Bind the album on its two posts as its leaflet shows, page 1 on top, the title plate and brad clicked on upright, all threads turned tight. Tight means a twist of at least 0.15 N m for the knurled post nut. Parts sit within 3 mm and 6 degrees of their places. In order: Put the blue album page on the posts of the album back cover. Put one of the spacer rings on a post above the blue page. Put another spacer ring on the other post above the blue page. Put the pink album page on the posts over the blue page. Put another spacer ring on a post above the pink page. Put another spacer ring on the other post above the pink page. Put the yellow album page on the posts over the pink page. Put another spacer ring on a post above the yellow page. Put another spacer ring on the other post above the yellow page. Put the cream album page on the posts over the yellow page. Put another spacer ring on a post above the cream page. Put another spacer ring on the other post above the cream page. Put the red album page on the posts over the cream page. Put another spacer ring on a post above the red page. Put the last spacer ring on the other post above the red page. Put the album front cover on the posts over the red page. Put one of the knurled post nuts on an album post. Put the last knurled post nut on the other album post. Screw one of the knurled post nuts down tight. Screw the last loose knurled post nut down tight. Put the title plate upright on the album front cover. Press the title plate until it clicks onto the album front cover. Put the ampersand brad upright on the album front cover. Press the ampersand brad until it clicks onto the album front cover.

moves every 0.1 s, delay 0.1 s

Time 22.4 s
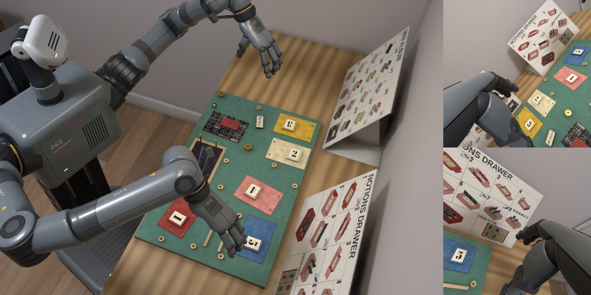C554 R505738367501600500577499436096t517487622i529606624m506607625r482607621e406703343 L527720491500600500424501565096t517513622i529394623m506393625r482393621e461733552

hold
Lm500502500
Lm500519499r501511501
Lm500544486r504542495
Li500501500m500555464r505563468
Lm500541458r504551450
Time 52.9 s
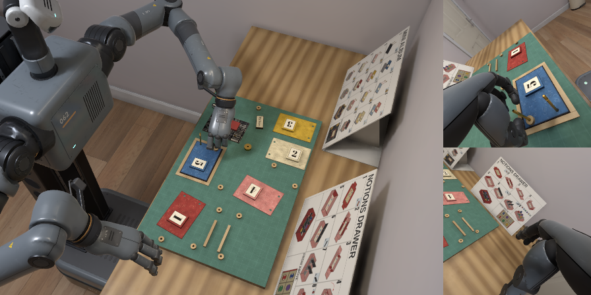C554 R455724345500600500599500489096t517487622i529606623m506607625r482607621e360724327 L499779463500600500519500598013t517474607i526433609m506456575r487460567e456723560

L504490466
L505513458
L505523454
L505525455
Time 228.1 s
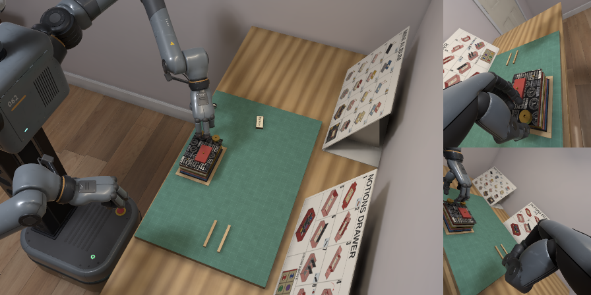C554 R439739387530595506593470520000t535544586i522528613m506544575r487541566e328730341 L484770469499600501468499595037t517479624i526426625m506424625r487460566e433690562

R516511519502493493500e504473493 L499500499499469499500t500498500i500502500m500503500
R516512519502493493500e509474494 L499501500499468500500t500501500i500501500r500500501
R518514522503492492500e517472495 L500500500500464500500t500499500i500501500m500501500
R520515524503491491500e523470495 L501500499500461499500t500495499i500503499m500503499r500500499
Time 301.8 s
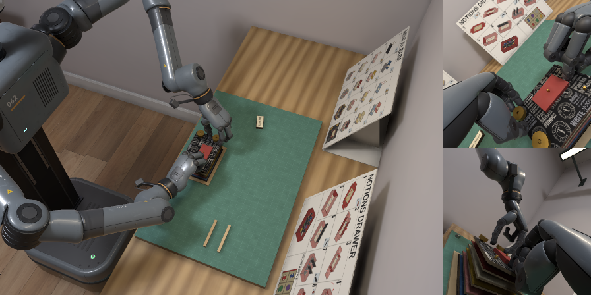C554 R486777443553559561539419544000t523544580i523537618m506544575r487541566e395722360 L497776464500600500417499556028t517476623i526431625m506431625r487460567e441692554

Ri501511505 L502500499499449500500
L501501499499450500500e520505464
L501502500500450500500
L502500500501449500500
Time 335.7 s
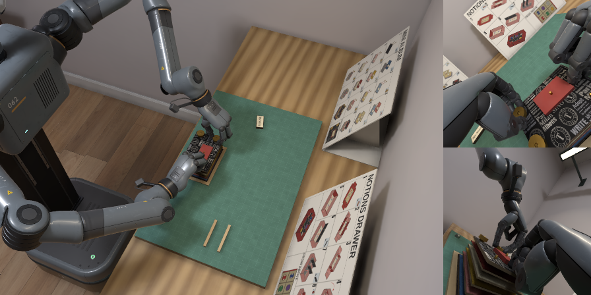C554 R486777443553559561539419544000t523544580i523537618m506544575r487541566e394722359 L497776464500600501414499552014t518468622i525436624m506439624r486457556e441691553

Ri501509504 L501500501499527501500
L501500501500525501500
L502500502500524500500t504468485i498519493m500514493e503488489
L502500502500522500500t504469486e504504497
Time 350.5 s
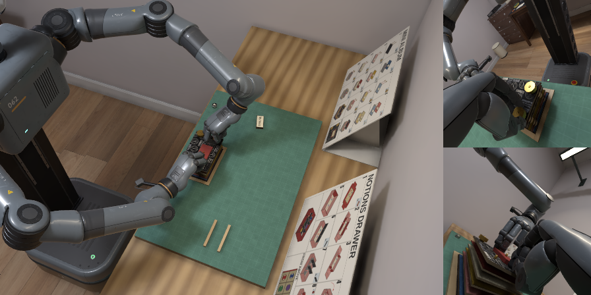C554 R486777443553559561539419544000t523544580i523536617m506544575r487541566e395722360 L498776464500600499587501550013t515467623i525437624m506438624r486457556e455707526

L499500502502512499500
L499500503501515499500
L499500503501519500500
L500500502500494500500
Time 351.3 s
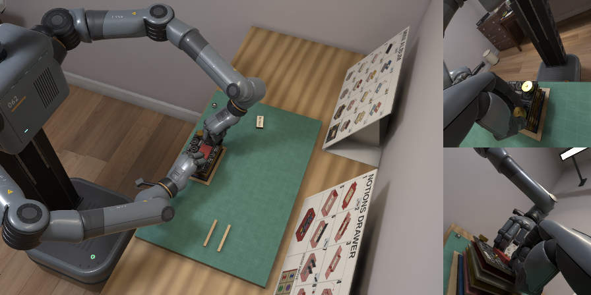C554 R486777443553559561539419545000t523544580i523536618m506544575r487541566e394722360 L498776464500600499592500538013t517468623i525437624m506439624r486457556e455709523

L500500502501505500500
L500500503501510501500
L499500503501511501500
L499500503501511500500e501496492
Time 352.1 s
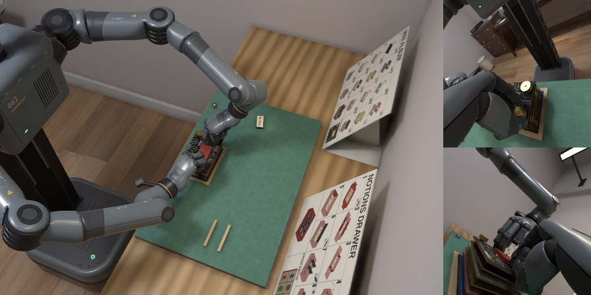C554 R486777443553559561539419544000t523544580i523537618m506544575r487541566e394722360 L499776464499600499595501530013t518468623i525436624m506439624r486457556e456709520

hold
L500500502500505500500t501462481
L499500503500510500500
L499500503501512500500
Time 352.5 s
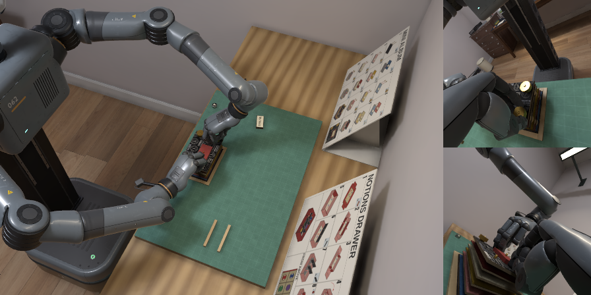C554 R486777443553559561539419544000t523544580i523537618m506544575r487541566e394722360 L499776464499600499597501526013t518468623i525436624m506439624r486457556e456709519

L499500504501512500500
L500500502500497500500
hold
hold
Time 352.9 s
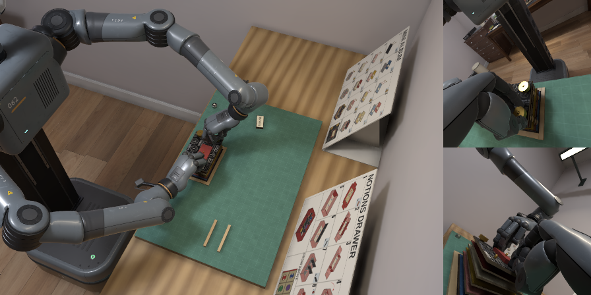C554 R486777443553559561539419544000t523544580i523537618m506544575r487541566e394722360 L499776464499600499597501523013t517468623i525436624m506439624r486457556e456709518

Ri501510505 L500500501500501500500
hold
L500500501500502500500
L500500502501507500500
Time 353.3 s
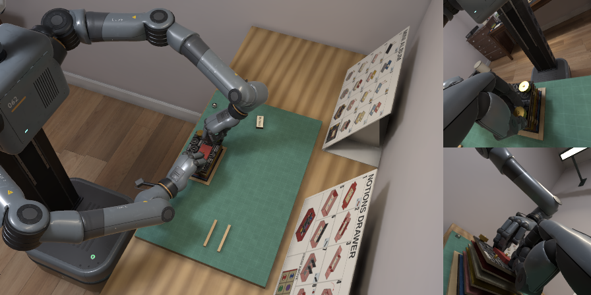C554 R486777443553559561539419544000t523544580i523537618m506544575r487541566e394722360 L499776464499600498597501523013t517468623i525436624m506439624r486457556e456709518

Ri501511505 L499500502501511499500
L499500503501512499500
L501500501500497501500
hold
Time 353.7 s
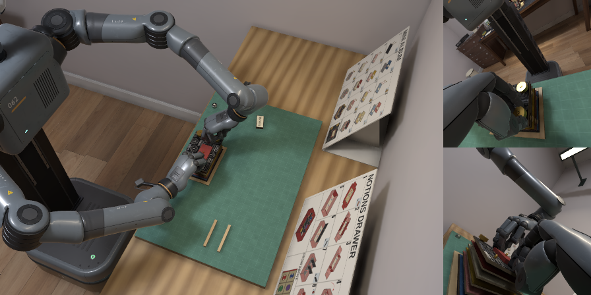C554 R486777443553559561539419544000t523544580i523537618m506544575r487541566e394722360 L499776464500600499599500513013t518468623i525436624m506439624r486457556e456710516

hold
Ri501510505
L500500501
L500500501500502499500
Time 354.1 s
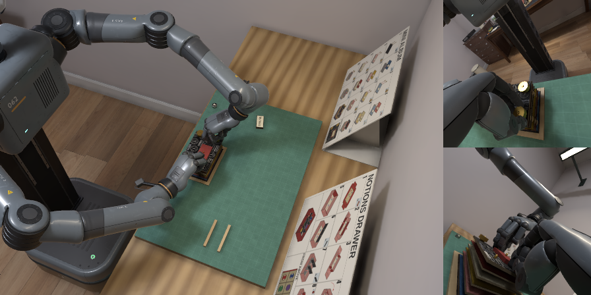C554 R486777443553559561539419544000t523544580i523537618m506544575r487541566e394722360 L499776464499600499598501519013t517468623i525436624m506439624r486457556e456710517

L500500502500507499500
Ri501509505 L499500502501510499500
L499500503501511499500
L501500501499498500500
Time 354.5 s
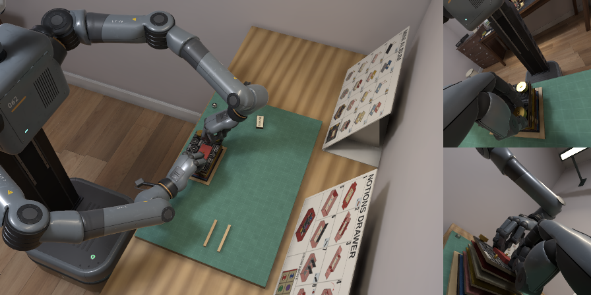C554 R486777443553559561539419544000t523544580i523537618m506544575r487541566e394722360 L499776464500600499600500510013t518468623i525436624m506439624r486457556e456710516

hold
hold
hold
hold
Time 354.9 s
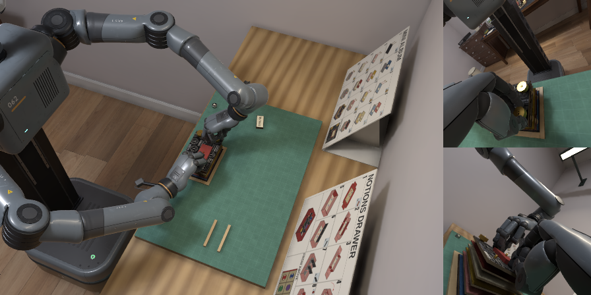C554 R486777443553559561539419544000t523544580i523537618m506544575r487541566e394722360 L499776464500600498599500514013t518467623i525436624m506439624r486457556e456711517

L500500502501506500500t500462481
L499500502502510500500
L499500503502511500500
L500500501499498500500
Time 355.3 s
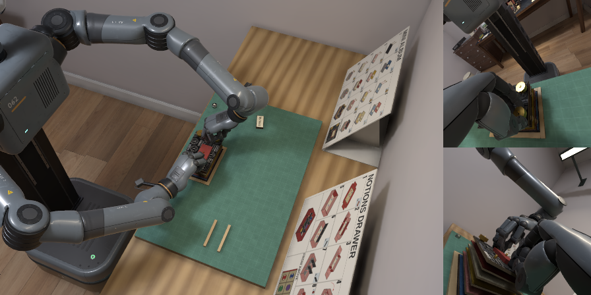C554 R486777443553559561539419544000t523544580i523537618m506544575r487541566e394722360 L499776464500600499600500506013t518468623i525436624m506439624r486457556e456711515

L501500501499494500500
hold
Ri501510505
hold
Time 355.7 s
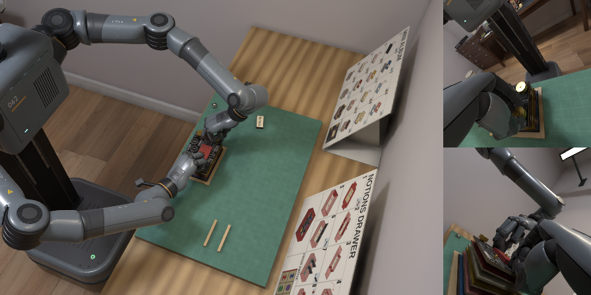C554 R486777443553559561539419544000t523544580i523537618m506544575r487541566e394722360 L499776464500600498599500510013t516467623i525436624m506439624r486457556e456711516

L500500501500502500500
L500500501501506500500
L499500501501510500500
L499500502501511500500
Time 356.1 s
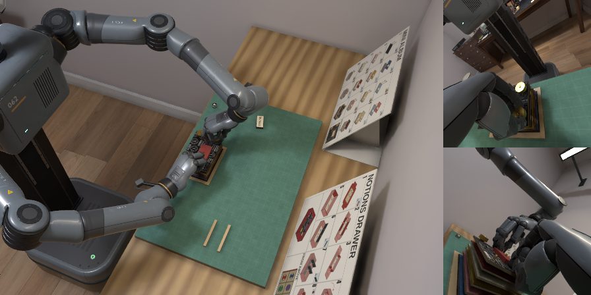C554 R486777443553559561539419544000t523544580i523537618m506544575r487541566e394722360 L499776464500600499600500505014t516468623i525436624m506439624r486457556e456711515

Ri501510505 L500500501500500500500
hold
Ri501510505
hold
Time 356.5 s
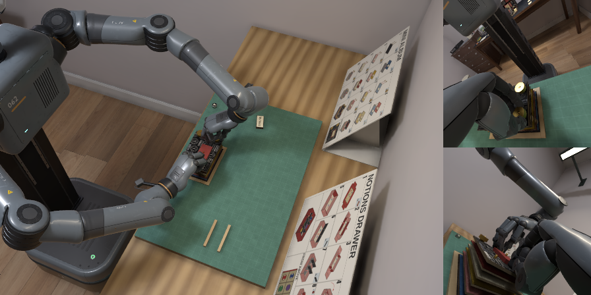C554 R486777443553559561539419544000t523544580i523537618m506544575r487541566e394722360 L499776464500600498600500504013t516468623i525436624m506439624r486457556e456711514

hold
L500500502501505500500
Ri501511505 L499500502501510500500
L499500502501512500500
L501500501500497500500
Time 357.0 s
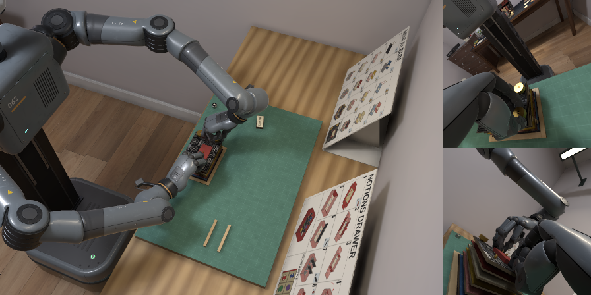C554 R486777443553559561539419544000t523544580i523537618m506544575r487541566e394722360 L499776464500600499600500498014t517468623i525436624m506439624r486457556e456712513

hold
Ri501509505 Lt511466483i498521492m500512494
L501500502
Lt515467484m500513494
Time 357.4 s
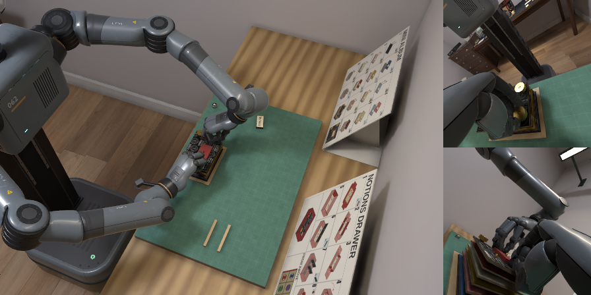C554 R486777443553559561539419544000t523544580i523538619m506544575r487541566e394722360 L499776464499600499600501501008t506463621i525436624m506441623r486457556e456712513

hold
L501500503500502500500t515469484i498520492m500511494
L501500503500506500500t516469485m500511495
L500500504500509500500m500510495
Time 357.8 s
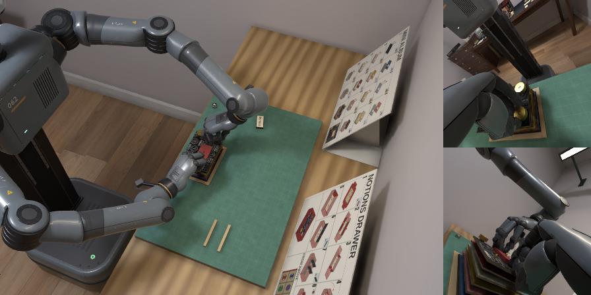C554 R486777443553559561539419544000t523544580i523538619m506544575r487541566e394722360 L499776464500600499600500500008t507464621i525436624m506441623r486457556e456712513

L500500504501511499500t515469485
L500500505501512499500t515468485i498519493m500509496
L500500505501516500500m500508496
L500500505501520500500
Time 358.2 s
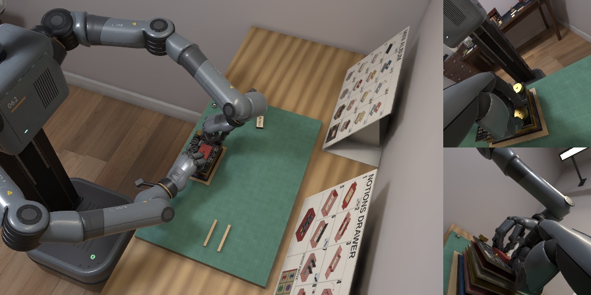C554 R486777443553559561539419544000t523544580i523538619m506544575r487541566e394722360 L498776463500600499599499484010t511466622i525436624m506443623r486457556e456712511

L500501505500522500500e500496496
L500501506500522500500t511468485m500505498e501494496
L501501507501522500500t510469485i498521492m500502499e501491495
L501501507501519501500t508469485m500499500e500492498
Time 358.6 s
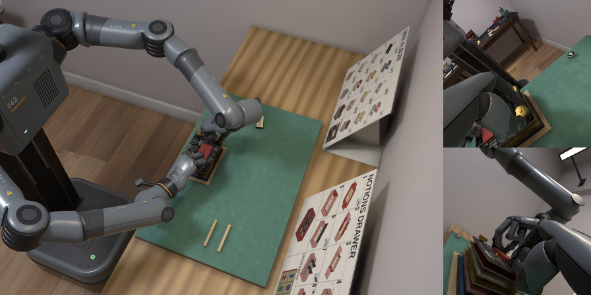C554 R486777443553559561539419544000t523544580i523539620m506544575r487541566e394722360 L498776463501600499589499454010t517467623i525434625m506447621r486457556e456711508

L502501506501511501500e500496498
R503503505 L502501507501504500500t504467484m500498501
Lt504466484i498524491m500500501
Lt505466483i498525490m500501500
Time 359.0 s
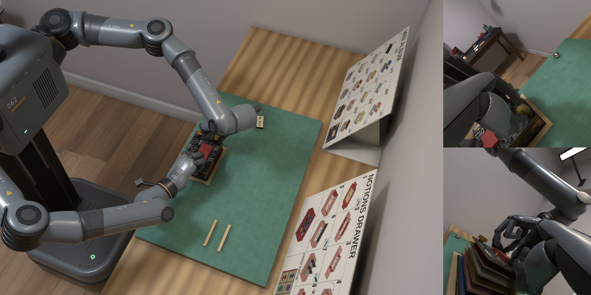C554 R486777443553559561539419544000t523544580i523539620m506544575r487541566e394722360 L498776463500600499579500439010t519467623i525433625m506446621r486457556e456708506

hold
R503503505i501506503 Lt508471486i498522492m500506496
L502501502500500500500
hold
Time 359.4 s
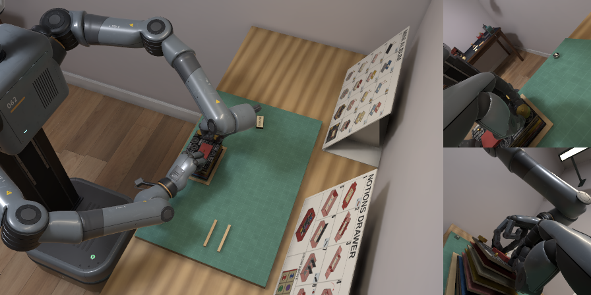C554 R486776443553559561539419544000t523544580i523540620m506544575r487541566e394722360 L498776463500600499579500438006t515464622i525434625m506448620r486457556e456708507

L502501504t509470486i498525491m500504499
L502501505500500500500
L501501502
hold
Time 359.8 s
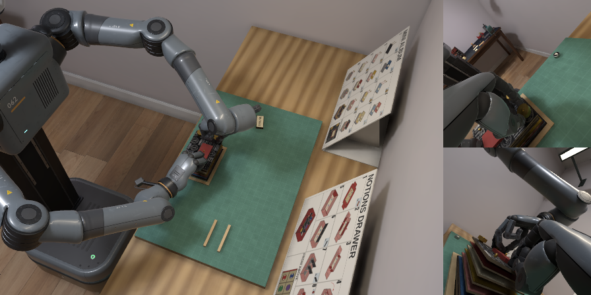C554 R486776443553559561539419544000t523544580i523539619m506544575r487541566e395722360 L497776462500600499579499438003t516463622i525434625m506453618r486457556e456709506

R502503505
L502501503
L501501502
hold
hold
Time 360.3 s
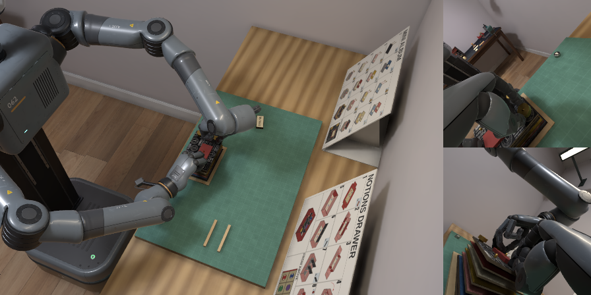C554 R486777443553559561539419544000t523544580i523538619m506544575r487541566e395722360 L497776462500600499579500438002t516462622i525434625m506453618r486457556e456709506

Ri501509504
Lt507473488m500501499
Lt504486496i499512497m500501500
Lt500501500i500499500m500499500
hold
Ri501508504 Lt500501499i500499500m500498500
R502503505 Lt501501499i500498499m500497500
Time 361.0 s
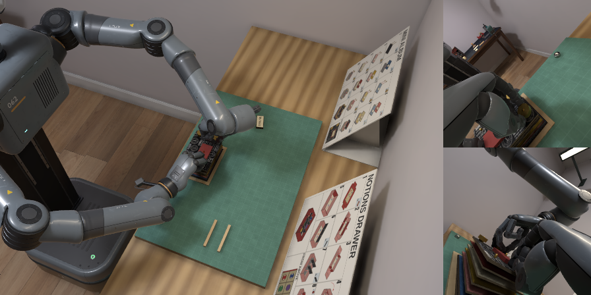C554 R486777443553559561539419544000t523544580i523538619m506544575r487541566e395722360 L497776462500600499579500438006t516465623i525432626m506453618r486457556e456709506

Lt501502500i500497500m500496501
Ri501508504 Lt502510501i501493500m500486504r500502504
Lt502511501i500496500m500484505r500501505
Ri501507504 Lt501510501i500500499m500486504r500500506
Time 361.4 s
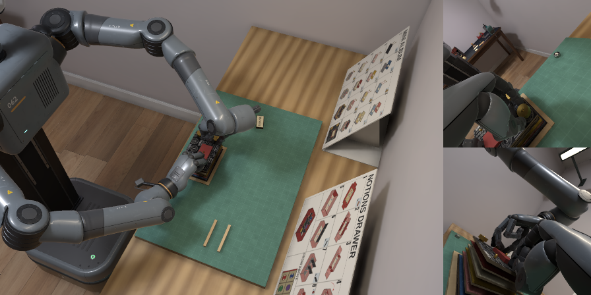C554 R486777443553559561539419544000t523544580i523538619m506544575r487541566e395722360 L497776462500600499579500439015t516469622i526428625m506446620r487458557e456709506

Lt500503500i500504499m500492502r500501506
L502500503500492500500m500496501
L504500508501478500500t500499500i500502500r500501503
L503501509500466500500r500500502
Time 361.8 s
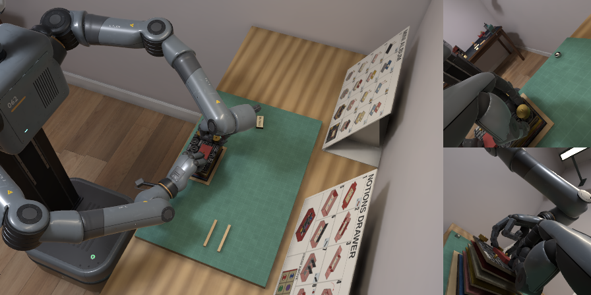C554 R486777443553559561539419544000t523544580i523537619m506544575r487541566e395722360 L497776462500600500582500442029t517477623i526430624m506432624r487459565e456709506

Ri501508504 L502502505500457500500e500500517
L501501503500453500500e500497524
Ri501509504 L501500502499452500500
L501500502499451500500
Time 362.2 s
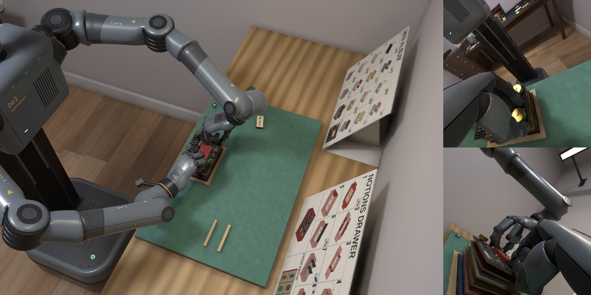C554 R486777443553559561539419544000t523544580i523537618m506544575r487541566e394722360 L498776465501600501600499500029t517476623i526430624m506431624r487459566e456709513

Re501503502 L500501502499452500500e493491545
L500500501499456500500
L500500501499462500500
L500501501499475500500
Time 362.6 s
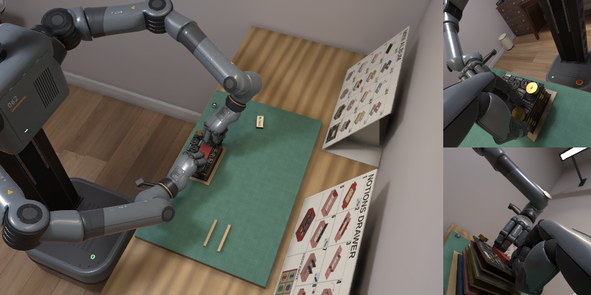C554 R486777443553559561539419544000t523544580i523537618m506544575r487541566e394722360 L498776465500600501580499560029t517476623i526430624m506431624r487459567e453706532

Ri501508505 L500501501499490500500
hold
Ri501508504 L501501501
hold
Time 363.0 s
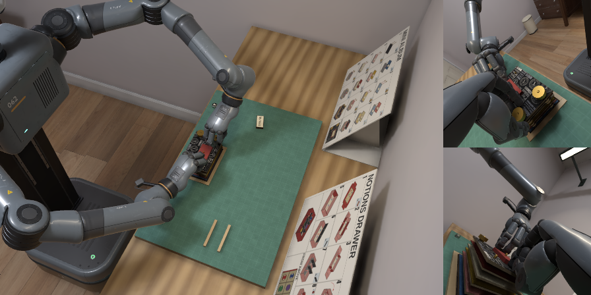C554 R486777443553559561539419544000t523544580i523537619m506544575r487541566e394722360 L498776465500600500558500581029t517476623i526430624m506431624r487459567e451705538

hold
hold
Ri501509505 L501500501
L502500501t500495500i499505500m500505500
Lt500489500i499511500m500511500
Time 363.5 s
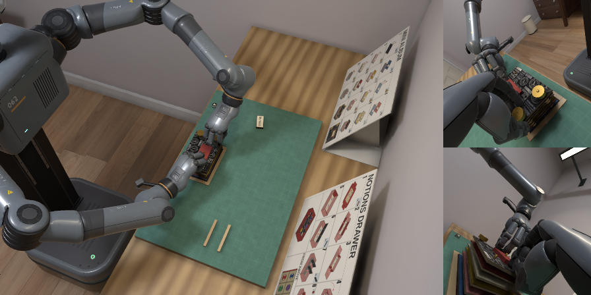C554 R486777443553559561539419544000t523544580i523537618m506544575r487541566e394722360 L498776465500600500559500581029t517476623i526430624m506431624r487459567e451705538

Lt500489500i499511500
Lt500498499i500500499m500500499
R502502505 Lt501485494i500505497m500505496r500500498
Lt503471486i499513494m500512492r500500497
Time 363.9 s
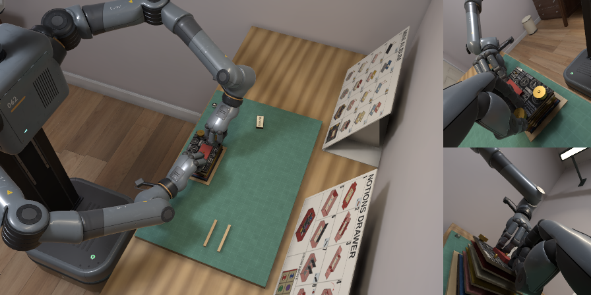C554 R486777443553559561539419544000t523544580i523538619m506544575r487541566e394722360 L498776464500600500559500581017t517470624i525436625m506437625r487459567e451705538

Lt505466483i499518493m500517491
Ri501509504 Lt504469485r500500497
Lt505467484i498521492m500519491r500500497
hold
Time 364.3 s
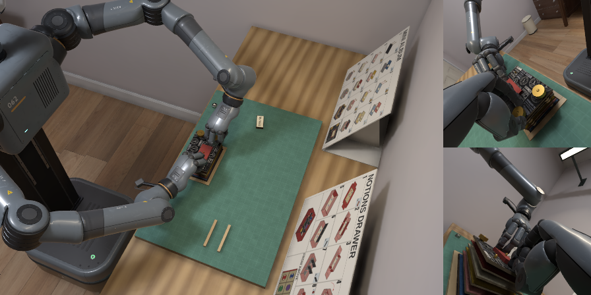C554 R486777443553559561539419544000t523544580i523537619m506544575r487541566e394722360 L498776465500600500559500581014t517466622i525436624m506436623r487459563e451705538

Lr500500497
hold
hold
Ri501508504 Lm500518492r500499498
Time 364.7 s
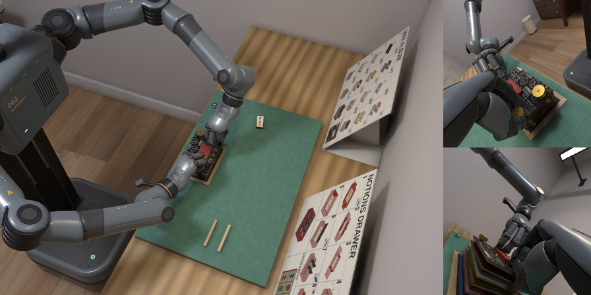C554 R486777443553559561539419544000t523544580i523537618m506544575r487541566e394722360 L498776465500600500559500581013t517467622i525436624m506437623r487459559e451705538

hold
L501499502
Ri501508504 Lm500519491r500499498
Ri501507504
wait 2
L501499502500506500500
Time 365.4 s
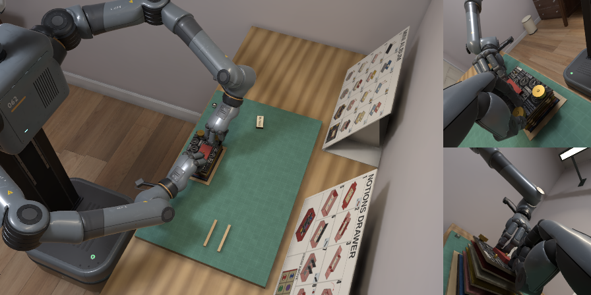C554 R486777443553559561539419544000t523544580i523537618m506544575r487541566e394722360 L498776465500600500559500581013t517467622i525436624m506437624r486458556e451705538

L501499502500512500500
Ri500506503 L501500501500513500500e504500487
L500499502500513500500
L500499503500514500500
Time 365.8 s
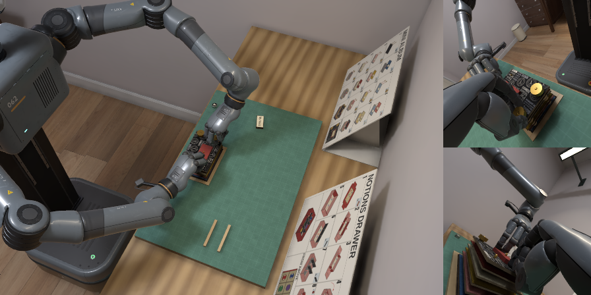C554 R486777443553559561539419544000t523544580i523537618m506544575r487541566e394722360 L498776464500600500570500571013t520467622i525436624m506438624r486458556e453706534

R501502505 L500500503500514500500
L500500502500500500500t500466483m500516492
L500500502
hold
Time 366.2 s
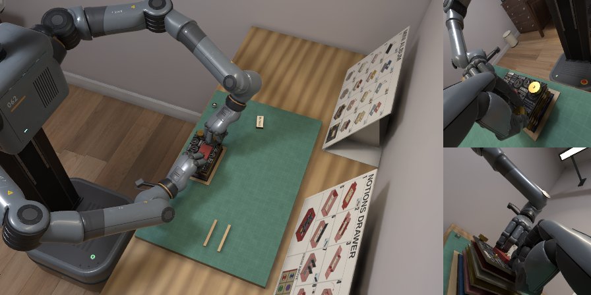C554 R486777443553559561539419544000t523544580i523537618m506544575r487541566e394722360 L499776464501600500576500565013t521467622i525436624m506439623r486458556e454707531

hold
hold
Ri500505503 L500500502500501500500t499466483
L500500503500504501500
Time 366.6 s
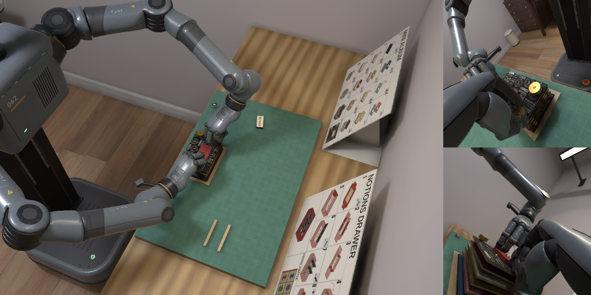C554 R486777443553559561539419544000t523544580i523537618m506544575r487541566e394722360 L499776464501600500575500566013t521467622i525436624m506439623r486458556e453707532

L499500503500508501500
L499500503500510501500
L499500503500510501500t497466483
L500500502500497500500
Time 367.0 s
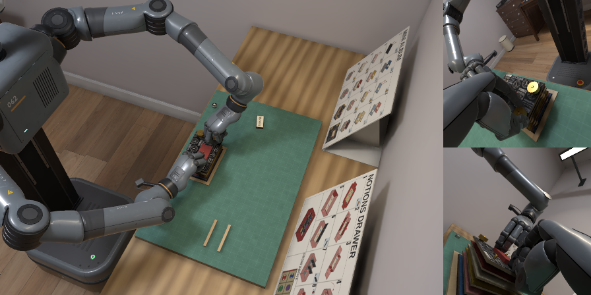C554 R486777443553559561539419544000t523544580i523537618m506544575r487541566e394722360 L499776464500600499581501559013t521467622i525436624m506438624r486458556e454708529

Ri500506503
hold
L501500501
hold
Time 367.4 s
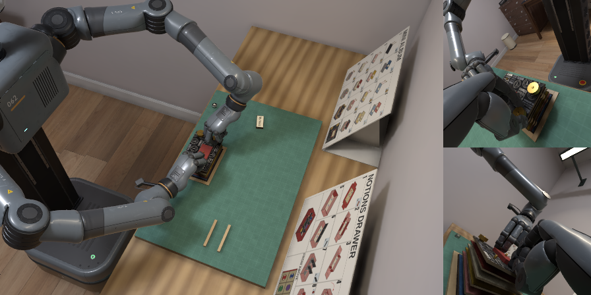C554 R486777443553559561539419544000t523544580i523536618m506544575r487541566e395722360 L498776464500600499579501562014t520467622i525436624m506437624r486458556e454708530

Lt498479492i499513496m500511496
Lt499496499i500502499m500502499
Lt500501500i500499500m500499500
Lt500501500i500499500m500499500
Lt499502500i500499500m500498500
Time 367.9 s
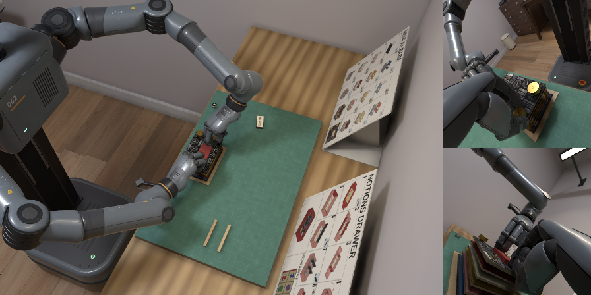C554 R486777443553559561539419544000t523544580i523537618m506544575r487541566e395722360 L498776464500600499579501561017t521469623i525434624m506435624r486458556e454708530

Ri501507504 Lt499502500i500498500m500498500
Lt498506500i500496500m500496500r500501503
Lt498506500i500496500m500496500r500501505
Lt498504501i500498500m500498500r500501505
Li500501500r500501506
